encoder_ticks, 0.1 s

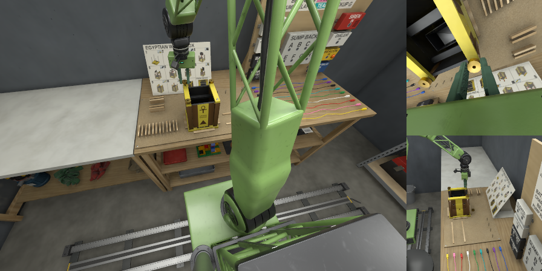R joints -11 14 119 0 47 -155, 632 113 204, 0 0 -100, 24 97 0, 25. Torso joints 546. Camera 11 176 599, 57 -15 -81, -25 -97 0
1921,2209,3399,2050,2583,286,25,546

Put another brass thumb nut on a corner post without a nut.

1921,2213,3405,2050,2572,286,14,546
